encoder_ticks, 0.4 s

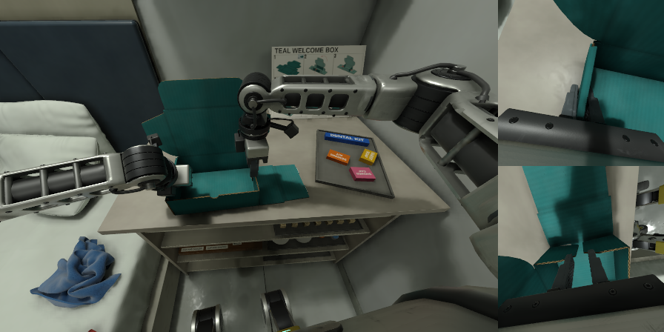R joints 90 31 -92 102 -91 87 -16, 429 -90 78, 2 0 -100, -100 5 -2, 26. L joints 73 40 -89 118 -137 83 -104, 461 130 28, 51 3 -86, -6 -100 -8, 13. Torso joints 341. Base. Head -11 46. Camera 116 -16 416, 69 -14 -71, -20 -98 0
3074,2396,1000,3205,1015,3043,1867,26,2877,2508,1034,3395,489,2998,864,13,341,0,0,2048,1918,2570

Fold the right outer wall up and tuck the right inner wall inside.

3062,2393,991,3193,1012,3038,1858,28,2861,2492,1013,3366,470,2995,867,9,339,0,0,2048,1919,2569
